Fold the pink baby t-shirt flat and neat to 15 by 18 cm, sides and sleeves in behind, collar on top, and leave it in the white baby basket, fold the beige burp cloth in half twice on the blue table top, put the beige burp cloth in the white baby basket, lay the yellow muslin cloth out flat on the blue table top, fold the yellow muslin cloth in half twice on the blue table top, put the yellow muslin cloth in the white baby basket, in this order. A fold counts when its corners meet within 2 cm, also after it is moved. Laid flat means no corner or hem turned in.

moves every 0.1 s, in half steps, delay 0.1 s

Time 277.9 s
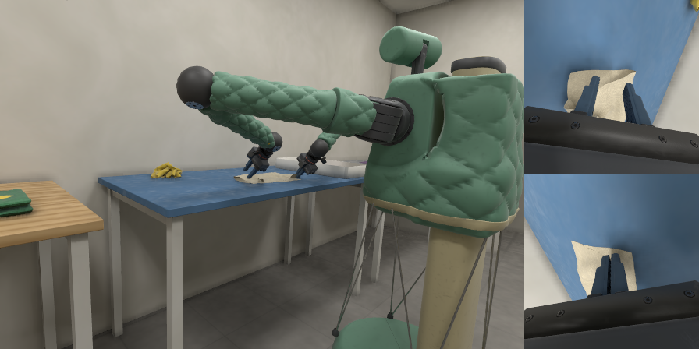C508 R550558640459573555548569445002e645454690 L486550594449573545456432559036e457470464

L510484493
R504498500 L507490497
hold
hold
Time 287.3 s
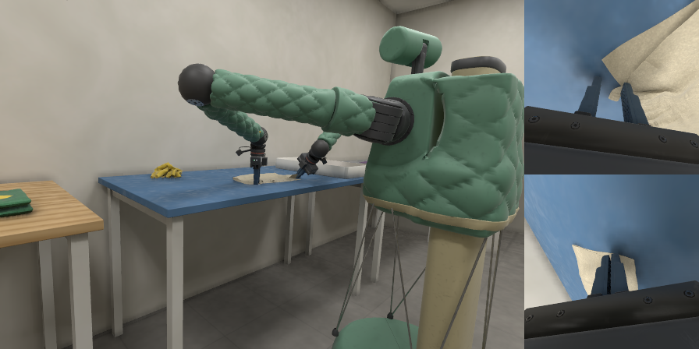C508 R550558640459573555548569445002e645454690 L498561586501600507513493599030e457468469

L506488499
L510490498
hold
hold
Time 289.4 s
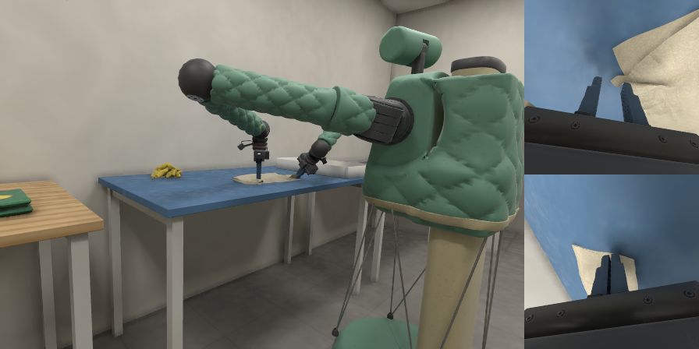C508 R550558640459573555548569445002e645454690 L500554584502600505492496600030e458465467

L507500497495464498500e498500514
L506502495495464498500e499502516
L506502495496466500500
L506500495496466500500
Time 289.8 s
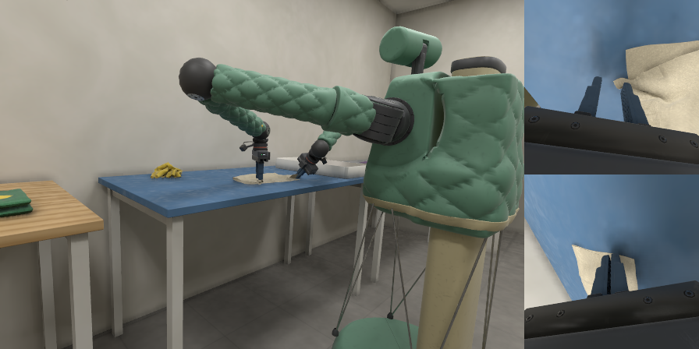C508 R550558640459573555548569445002e645454690 L501555583502600501465500594030e458464469

L506502495495464498500
L506502495496464500500
L507504497496466500500
L507504497496470500500e500498518
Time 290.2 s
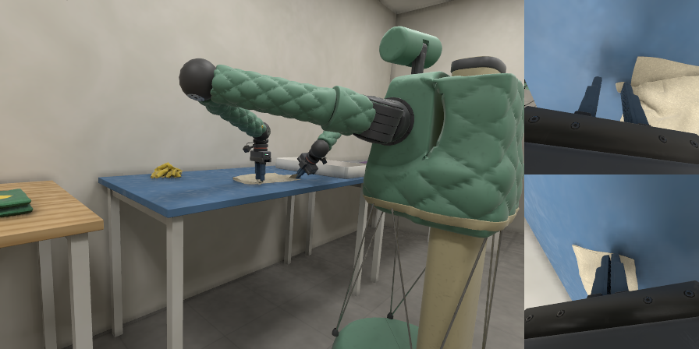C508 R550558640459573555548569445002e645454690 L502556582503600498441503581030e458465470

L505506497496478500500
L505506497498488501500
L505508502500494500500
L506510504
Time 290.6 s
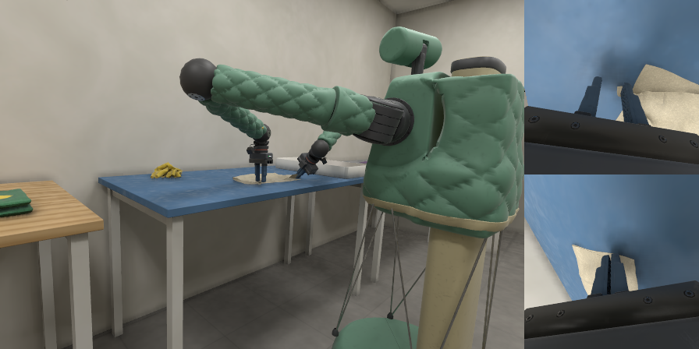C508 R550558640459573555548569445002e645454690 L503558582504600497430505571030e458465471

L506510504
L506508504
L506504504
L505502502
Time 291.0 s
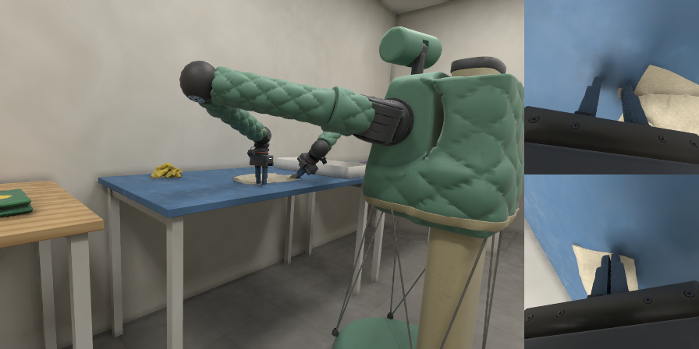C508 R550558640459573555548569445002e645454690 L503561583504600496430505571030e457466473

hold
L502500499
hold
hold
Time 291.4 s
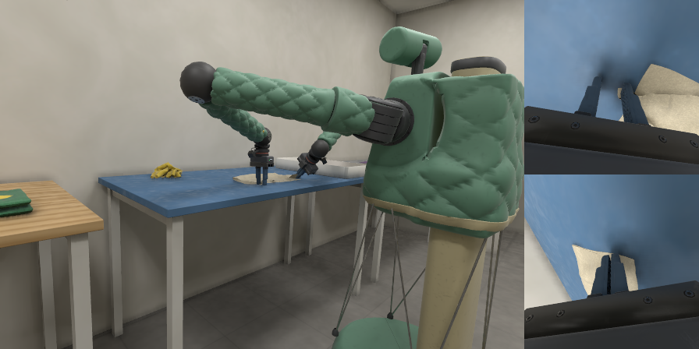C508 R550558640459573555548569445002e645454690 L504561583504600497430505571030e457466473

L501498497
L498498496
L497498493
L496498491
L493498490
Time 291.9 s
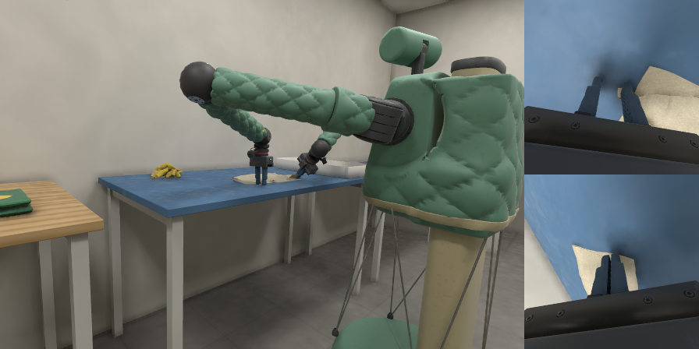C508 R550558640459573555548569445002e645454690 L503561581504600497430505571030e457466471

L492498488
L492498488
L490498489
L490498489
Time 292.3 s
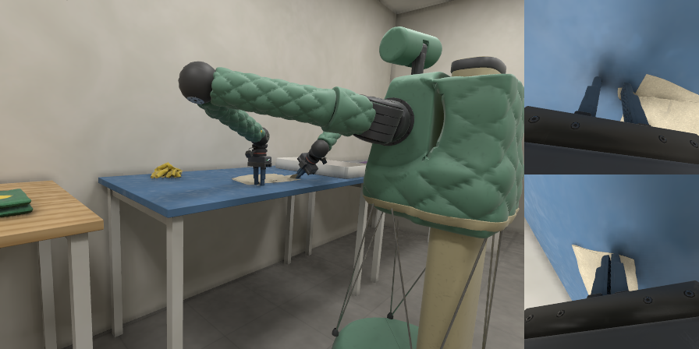C508 R550558640459573555548569445002e645454690 L500561579504600497430505571030e457467468

L492498488
L493498490
L494498492e500498500
L497498493
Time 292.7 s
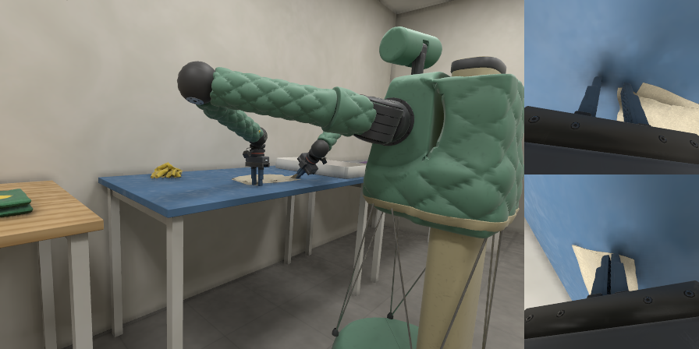C508 R550558640459573555548569445002e645454690 L498561577504600497430505571030e458467465

hold
L501498497
hold
L501494502
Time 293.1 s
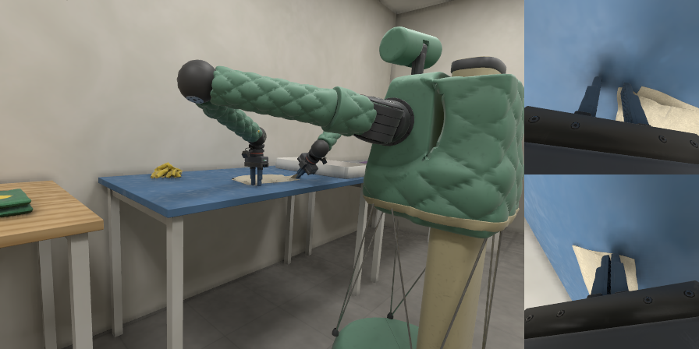C508 R550558640459573555548569445002e645454690 L497561576504600497430505571030e458467464

L499488503
L495480504
L495476504
L495480504
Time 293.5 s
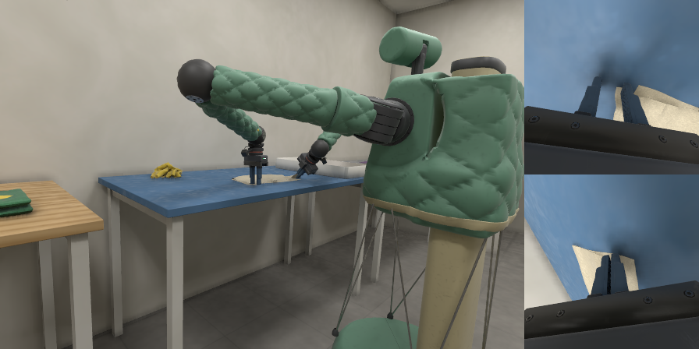C508 R550558640459573555548569445002e645454690 L496558577504600497430505571030e458466464

L497486504
L501490502
hold
hold
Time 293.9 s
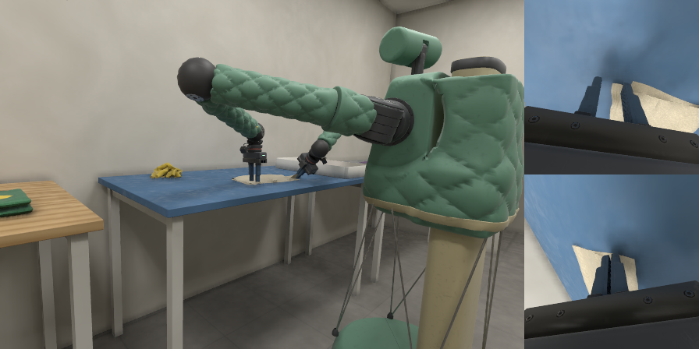C508 R550558640459573555548569445002e645454690 L496556577504600497430505571030e458465464

hold
L498496510
L492496521
L486496536
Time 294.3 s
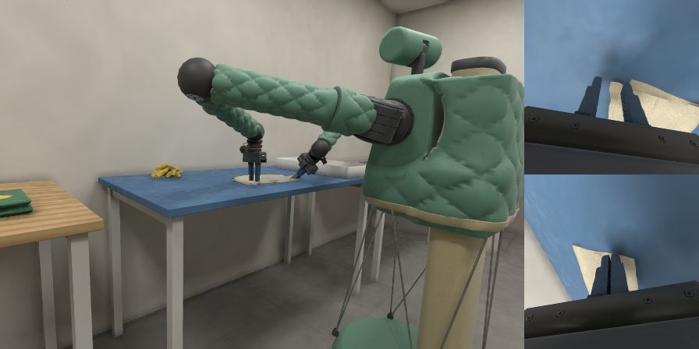C508 R550558640459573555548569445002e645454690 L494556581504600497430505571030e458465466

L481494549e496494553
L477494558e497492563
L474494557
L474494552
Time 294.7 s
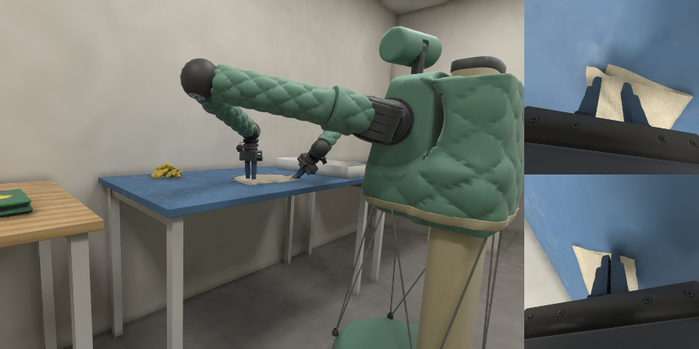C508 R550558640459573555548569445002e645454690 L489556592504600496430506571030e458464476

L475496545
L477500535
L479506526
L483512519
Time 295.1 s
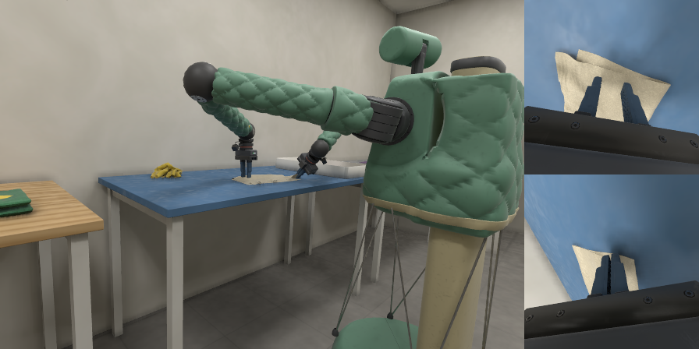C508 R550558640459573555548569445002e645454690 L483557600504600496430506571030e457465483

L487516515
L494514510
L499510503e501504520
L502506499
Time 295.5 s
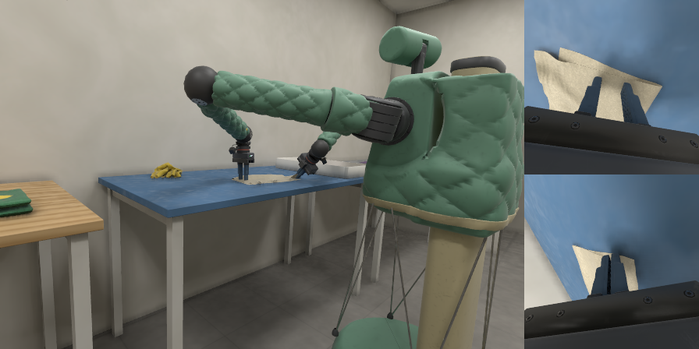C508 R550558640459573555548569445002e645454690 L481560602504600496430505571030e457466485

L504502500
hold
L502498499
L500498500
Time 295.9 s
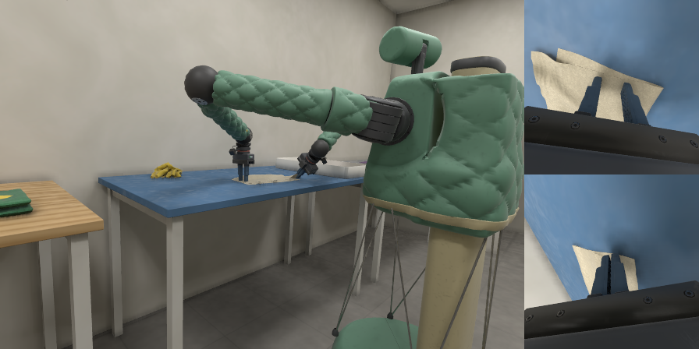C508 R550558640459573555548569445002e645454690 L481561602504600497430505571030e457466485

R504498498
L497498504
R504498498 L494498507
R504498498 L493498508
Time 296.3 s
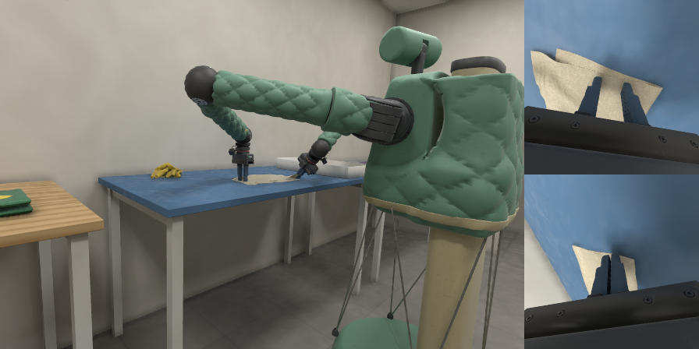C508 R550558640459573555548569445002e645454690 L480561603504600497430505571030e457466486

R504498498 L493498508
R505498497 L491496509
R505498496 L489498510
L489498510
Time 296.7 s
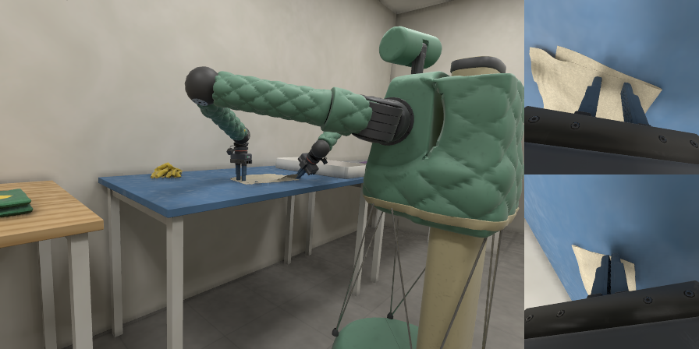C508 R551558640459573555548569445002e645454690 L477561605504600497430505571030e457467487

R504498498 L490496511
R505498497 L490498511
R505498497 L491498509
R504498498 L494496505
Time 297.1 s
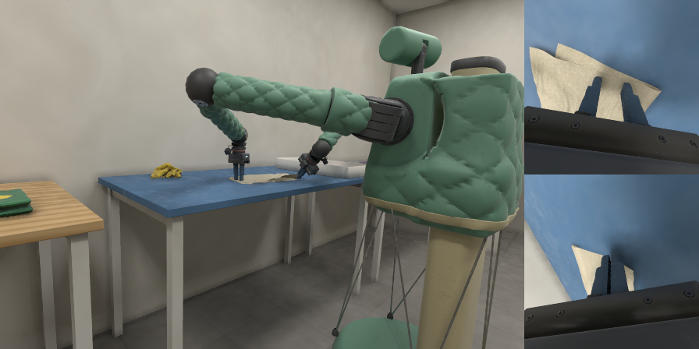C508 R551559639459573555548569445002e645455690 L475561607504600497430505571030e457467489

L495498504
R504498498
L501496502
R502498499 L503494501
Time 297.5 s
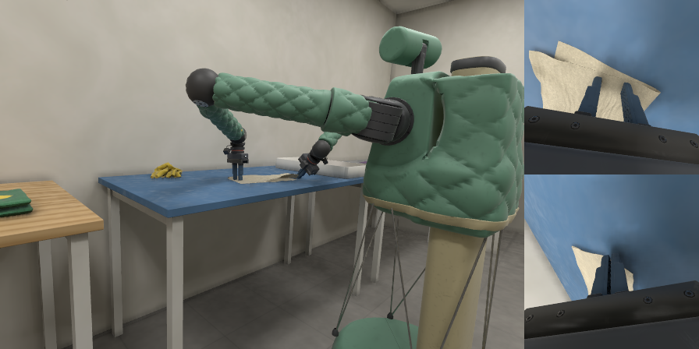C508 R551559639459573555548569445002e645455690 L474561608504600497430505571030e457467490

L503492501
L502484499
L504476498
L503474496500502500500
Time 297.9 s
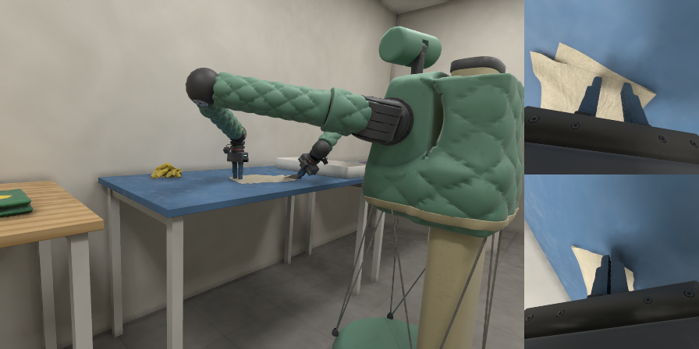C508 R551559639459573555548569445002e644455690 L474558608504600497430505571030e457466489

L504476494500506500504
L506476484501518502500e501494497
L507476472504528503500e500494482
L506476466504532503500e499498470
